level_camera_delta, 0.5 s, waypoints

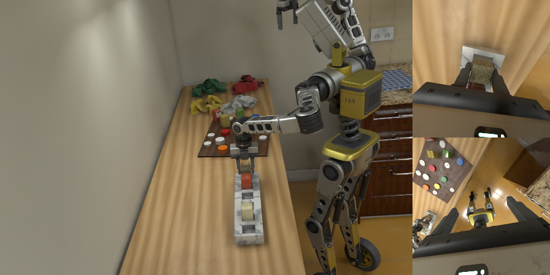R 351 456 2047, 0 100 0, 74 0 67, 110. L 53 901 1445, 0 100 0, 100 0 -7, 43. Base. Camera 974, -6 45 89, 99 13 0

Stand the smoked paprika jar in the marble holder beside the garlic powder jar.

R500500500 L500498501500500500515 B500500500
